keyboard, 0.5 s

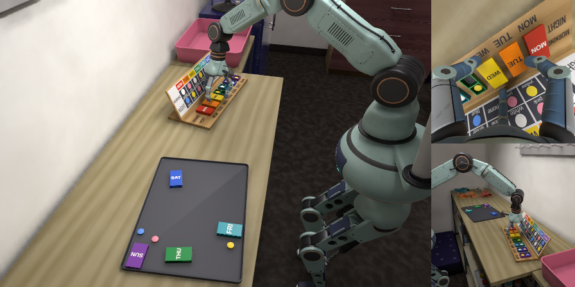R -5 686 1137, -10 98 -17, -99 -11 -10, 84, tips 0 -50 147, 43 25 147, -44 25 147. Base. Camera 741, 0 64 77, 100 0 0

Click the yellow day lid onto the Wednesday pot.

> r1 w1 x33 thumb 0 10 -11 index -9 -5 -12 middle 9 -5 -12
